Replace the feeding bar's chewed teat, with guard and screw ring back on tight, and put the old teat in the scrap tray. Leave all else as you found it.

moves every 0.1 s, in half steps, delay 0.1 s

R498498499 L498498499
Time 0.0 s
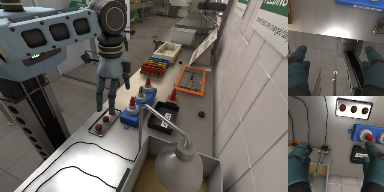C537 R479569343500600500526500597112t519434631i519566631m481566631r481434631e416526301 L469571445500600500474500404112t519566631i519434631m481434631r481566631e439526515

B500500495
B501500483
B502500467
B502500451
L497500496 B502501440
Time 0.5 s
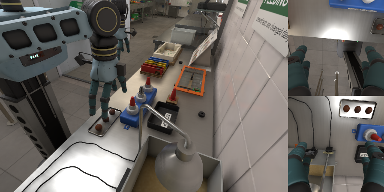C537 R475569335500600500533500595112t519434631i519566631m481566631r481434631e411526299 L472571439500600500467500405112t519566631i519434631m481434631r481566631e445526512

R495500497 B503501433
B503500431
B503500433
B503500440
B502501451
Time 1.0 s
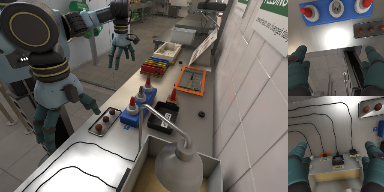C537 R455569310500600500555500584112t519434631i519566631m481566631r481434631e385526291 L477572412500600500445500416112t519566631i519434631m481434631r481566631e468526490

B501500466
B501500483
hold
hold
hold
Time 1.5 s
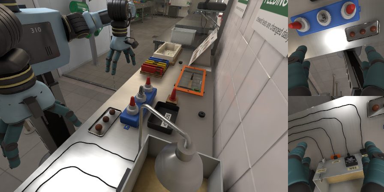C537 R447569303500600500561500579112t519434631i519566631m481566631r481434631e372526290 L477571402500600500438500421112t519566631i519434631m481434631r481566631e477526478

hold
hold
L513504497500516500500t500492500i500508500m500508500r500492500
L531512496500536500500t500488500i500512500m500512500r500488500
L555522492500562500500t500488500i500512500m500512500r500488500
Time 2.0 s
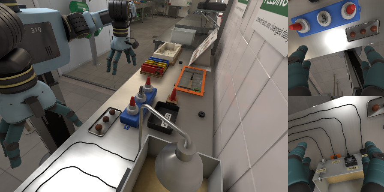C537 R447569303500600500561500579112t519434631i519566631m481566631r481434631e373526290 L478572402500600500435500424109t519562631i519437631m481437631r481563631e477526478

L572528489500582500500t500498501i500503501m500503501r500497501
L584532489498596499500t500490501i500516502m500516502r500484502
L587534488499598497500t500497501i500505501m500505501r500495501
L577530489499586497500t500486500i500520500m500520500r500480500e512502477
L562524493499566497500t500502499i500496498m500496498r500504498
